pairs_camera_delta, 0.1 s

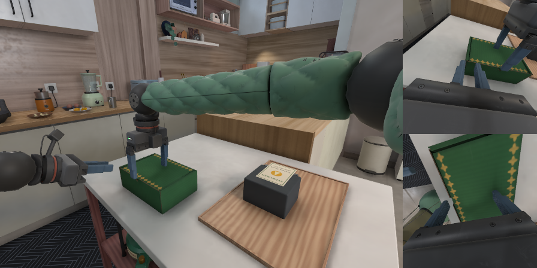R -158 104 577, -2 96 27, 64 -20 74, 100. L -290 99 570, 61 9 79, 77 19 -61, 22. Base. Camera 364, -1 -95 -31

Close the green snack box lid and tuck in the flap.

R: position x=-1 y=+2 z=-1 rotation rx=-0.7 ry=-0.2 rz=+0.8 grip=-1 | L: position x=+0 y=-1 z=+0 rotation rx=+0.0 ry=+0.0 rz=-0.2 | base forward=+0 left=+0 turn_left=+0.0
